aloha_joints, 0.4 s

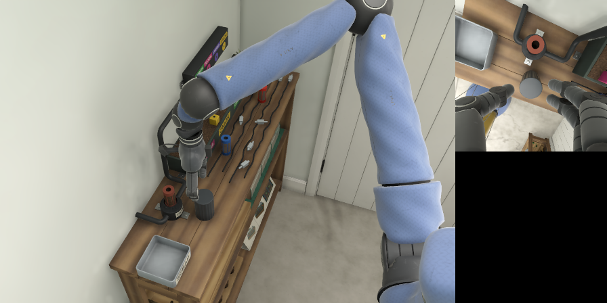R joints -24 134 30 119 -69 33 -135, 623 -406 146, 0 -1 -100, 19 -98 0, 59, tips 0 -42 176, 15 40 178, -15 40 178. Torso joints 446. Base. Camera 361 301 1081, 16 -66 -73, -97 -23 -1
[-0.412, 2.331, 0.524, 2.072, -1.196, 0.574, -2.360, 0.39, 0.000, -0.042, 0.176, 0.015, 0.040, 0.178, -0.015, 0.040, 0.178, 0.446, 0.000, 0.000, 0.000]

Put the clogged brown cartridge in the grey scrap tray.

[-0.520, 2.429, 0.538, 1.920, -1.136, 0.608, -2.425, 0.30, 0.000, -0.035, 0.176, 0.015, 0.032, 0.178, -0.015, 0.033, 0.178, 0.446, 0.000, 0.000, 0.000]
